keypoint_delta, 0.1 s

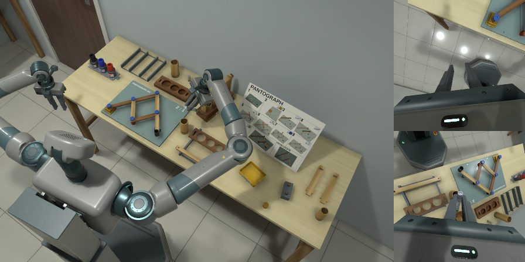R -38 1290 1002, -42 91 9, -41 -27 87, 15. L -687 1331 1031, -1 100 0, 100 1 -10, 36. Base. Camera 1534, 0 83 55, 100 0 0

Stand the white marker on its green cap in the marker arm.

R443517495434459479452471457 L500500500 B500500500
